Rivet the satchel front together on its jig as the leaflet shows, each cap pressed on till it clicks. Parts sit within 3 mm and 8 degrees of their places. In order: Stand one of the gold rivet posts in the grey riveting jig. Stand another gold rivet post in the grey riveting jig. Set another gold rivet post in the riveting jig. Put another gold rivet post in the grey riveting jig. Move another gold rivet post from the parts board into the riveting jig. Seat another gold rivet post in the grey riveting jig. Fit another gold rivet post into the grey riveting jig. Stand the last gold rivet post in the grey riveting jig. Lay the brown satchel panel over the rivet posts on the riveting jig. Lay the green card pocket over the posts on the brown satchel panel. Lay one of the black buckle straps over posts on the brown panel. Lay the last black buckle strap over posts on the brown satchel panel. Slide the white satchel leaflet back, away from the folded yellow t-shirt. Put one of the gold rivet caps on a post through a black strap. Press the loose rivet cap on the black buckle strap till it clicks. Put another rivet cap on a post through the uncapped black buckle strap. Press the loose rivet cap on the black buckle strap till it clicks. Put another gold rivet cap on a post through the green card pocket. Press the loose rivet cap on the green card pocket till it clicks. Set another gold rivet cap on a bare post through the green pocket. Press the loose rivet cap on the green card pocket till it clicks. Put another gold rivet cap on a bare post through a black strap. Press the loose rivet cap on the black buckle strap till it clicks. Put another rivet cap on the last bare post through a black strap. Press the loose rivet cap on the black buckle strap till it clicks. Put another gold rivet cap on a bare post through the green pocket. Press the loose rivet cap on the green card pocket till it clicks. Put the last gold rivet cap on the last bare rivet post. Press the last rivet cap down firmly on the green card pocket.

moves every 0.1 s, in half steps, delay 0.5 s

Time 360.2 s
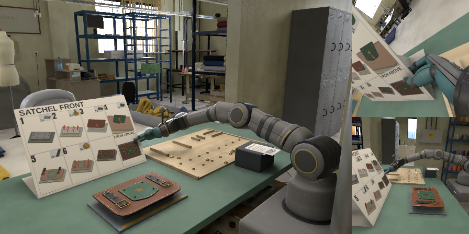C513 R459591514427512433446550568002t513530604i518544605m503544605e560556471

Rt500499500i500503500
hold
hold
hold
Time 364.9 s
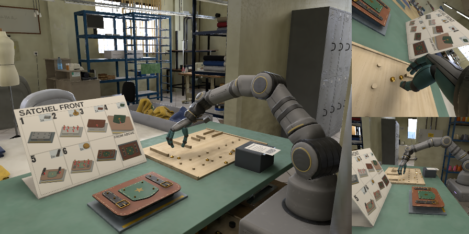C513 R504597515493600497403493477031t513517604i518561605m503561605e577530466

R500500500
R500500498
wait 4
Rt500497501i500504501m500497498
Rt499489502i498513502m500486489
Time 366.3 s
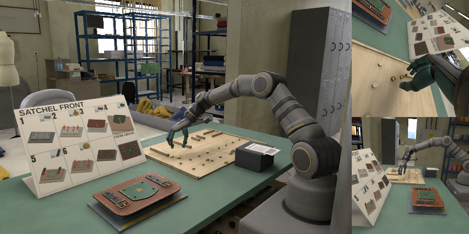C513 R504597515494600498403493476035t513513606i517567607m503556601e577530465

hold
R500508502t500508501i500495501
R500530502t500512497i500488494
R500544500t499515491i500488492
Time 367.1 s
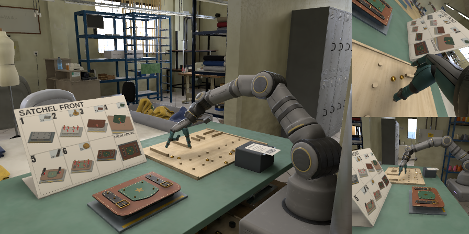C513 R504598515494600498403493476053t513494604i513584605m505537562e577530466

Rt501506499i501495499
Ri501495500
Rt500499500i501495500
Rt500499500
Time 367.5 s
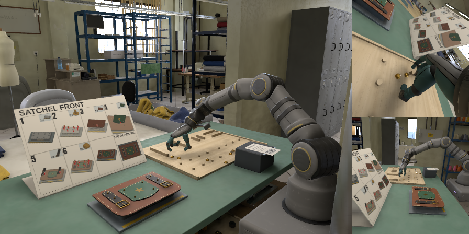C513 R504604515494600498403493476031t513510593i513570594m505537562e577532467

Rt500502500
Rt501504500
hold
R500504498t500503499i500496499
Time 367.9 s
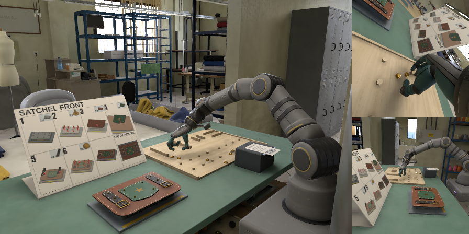C513 R504604515494600498403493476018t514518590i514561591m505537562e577532467

R499514490t500502500i499500500
R501526486t500503499i500497499
R501534484t500500501i500501500
R501534488t500499500i500501500
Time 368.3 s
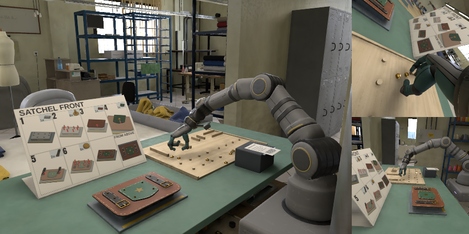C513 R504604515494600498403493476014t514520591i515557592m505537562e577532467

R501528492
R502518498
hold
hold
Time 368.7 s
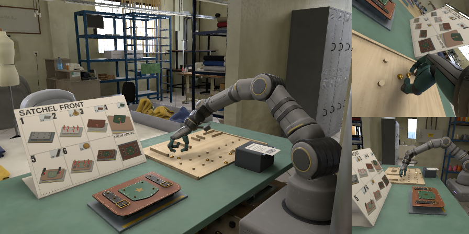C513 R504606513493600498403493476010t514523590i514555591m505537562e577532467

hold
R500498500t500501500i500499500
Rt500505500i500495500
hold
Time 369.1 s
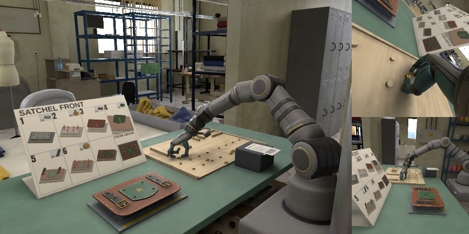C513 R504611512493600498403493476011t514522590i515556591m505537562e577532468

Ri500495500
Rt500502500i500495500
Ri500495500
Rt500498500i500499500
Rt500500499i500498498
Rt501502498i501497497m500500497
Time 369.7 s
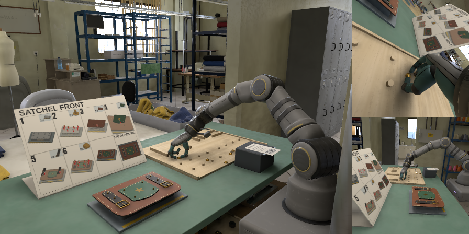C513 R504611512493600498403493476006t514526590i515553592m505537562e577533468

hold
Rt500503499i500496499
Ri500497500m500500497
Rt499501500i500498500
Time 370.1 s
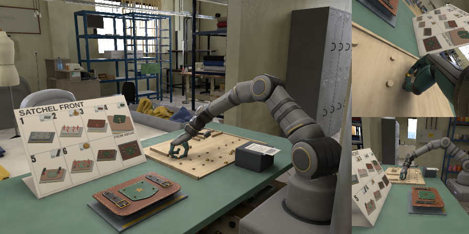C513 R504611512493600498403493476004t514526591i515549592m505537562e577532468

R500488500
R500470498
R493440488t500503500i500497499
R484414473
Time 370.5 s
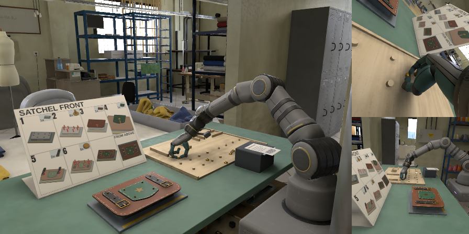C513 R504611512493600498403493476004t515526590i515549591m505537559e577533468

R466416446500496500500
R450436421500492500500
R437466400500488500500
R432484391500486500500
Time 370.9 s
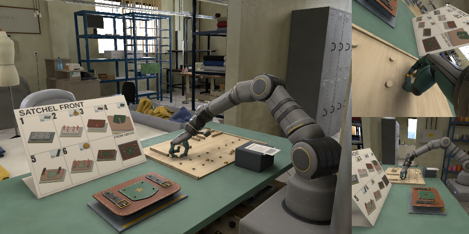C513 R504608512494600498403493476004t514526590i515549592m505537557e577530466

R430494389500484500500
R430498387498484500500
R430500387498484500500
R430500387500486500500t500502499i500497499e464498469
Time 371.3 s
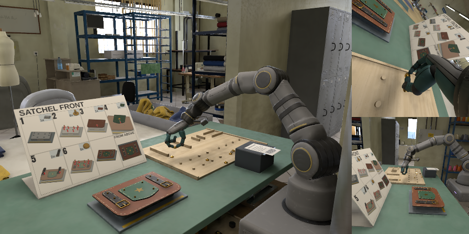C513 R499596504494600499404493475003t515526591i515548592m505537557e577525460

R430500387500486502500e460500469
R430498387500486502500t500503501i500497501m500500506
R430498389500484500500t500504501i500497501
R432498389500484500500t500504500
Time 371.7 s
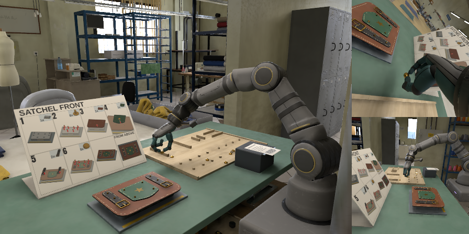C513 R485594481494600498407494465001t515528590i516547591m505537557e571522453

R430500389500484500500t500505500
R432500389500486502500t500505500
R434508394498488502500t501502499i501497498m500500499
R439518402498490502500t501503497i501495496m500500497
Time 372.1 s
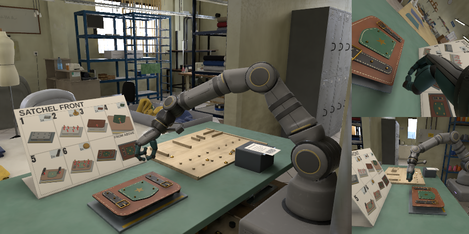C513 R473594463494600497410493458000t515530590i516544591m505537558e566522449

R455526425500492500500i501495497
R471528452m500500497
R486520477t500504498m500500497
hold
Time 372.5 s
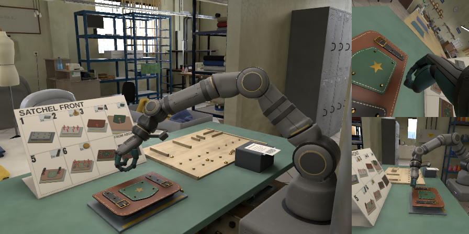C513 R461594443495600497414494449000t514534591i516543592m505537562e557526444

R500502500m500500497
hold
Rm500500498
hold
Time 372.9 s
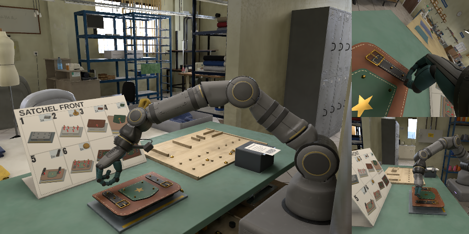C513 R452598428495600497417494444000t515534590i516542591m505537559e549531439

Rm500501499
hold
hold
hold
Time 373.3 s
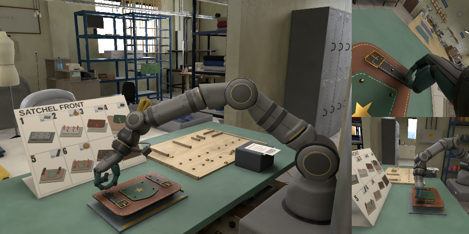C513 R451600427495600497417494444000t515534590i516542591m505537556e548532439

R502484502
R506470504t500501499i500499499m500499501
R535466516t500495500i499507500m500499504
R566474527t500490500i498513500m500499506
R595484537t500490501i498513500m500500503
R605492541m500500502
R609498542t500497500m500500503
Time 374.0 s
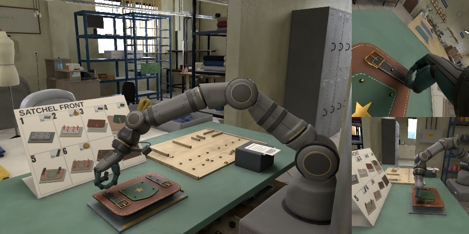C513 R451598427495600497417494444000t515534590i516542591m505538554e548532439

R611500544
R611500544
R611500544
R611498542
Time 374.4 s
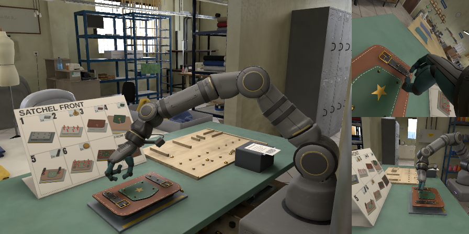C513 R463594432494600497417493445008t514524591i515555591m505537559e557524441

R607502542
R595514541
R577526541
R552530532
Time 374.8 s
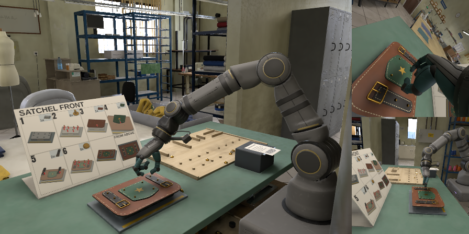C513 R482594439494600497417493445011t514523590i514557591m505536562e571515442

R532528524
R515518513
hold
R502500502500500500500
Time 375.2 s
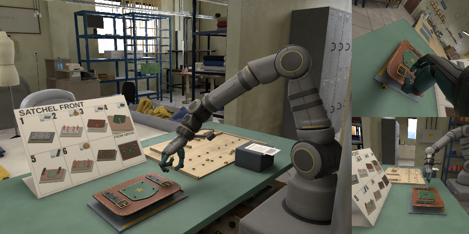C513 R500595447494600497417493445011t514523590i514557591m505537562e583510437

hold
hold
hold
hold
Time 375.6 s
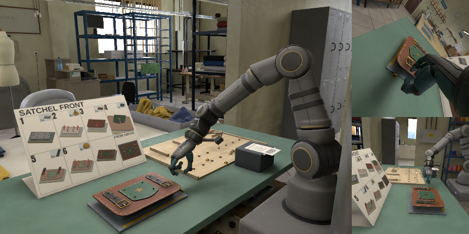C513 R506600451494600496417493444011t514523590i514557591m505537562e584510438

hold
R500500502e507502510
Re514504521
Re520506529
Re522508532
Re525512536
Re527514540
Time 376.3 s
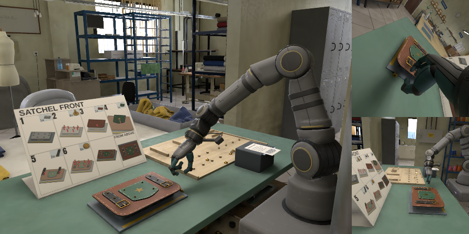C513 R506600451494600497417493444011t514523590i514557591m505537562e584510438

Re527516544
R500496502t500502500i500498500e527518542
R500478500t500505500i500495500e523508518
R500458500498502500500
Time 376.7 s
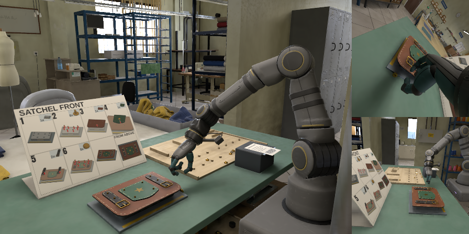C513 R506600451495600497417494444011t514523590i514557591m505537562e587511442

R495444492496508498500i500495500
R491446483490516495500i500495500
R486462473485526493500t500501500
R482482467481534491500t500501500i500497500
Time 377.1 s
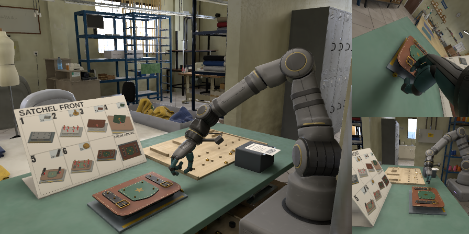C513 R506600451495600497417494444011t514523590i514556591m505537562e592513449

R479496463479538491500t500503500
R477500462477538492500t500500499i500498499
R477500464477538494500t501504497i501494497m500500499
R475500464476538496500t500499500i500499500m500500501
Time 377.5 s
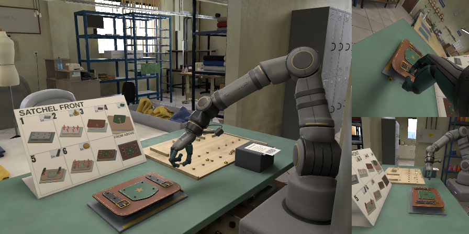C513 R505592449495600495415493448003t515528590i515550592m505537562e594511445

R475500466476540498500t500503499i500497499m500500499
R474500468476540500500t500500502i500503502m500500501
R476500470478538500500t500501501
R474500472478538502500
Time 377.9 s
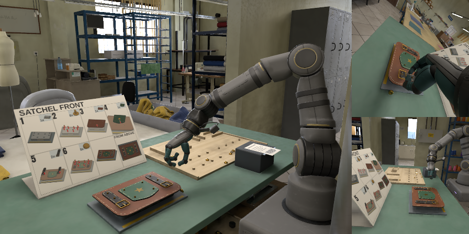C513 R502589443498599483405493469000t515530590i515548592m505537562e592509439

R474502476478538504500
R474502478476540504500
R474502480476540506500
R475500482476538506500
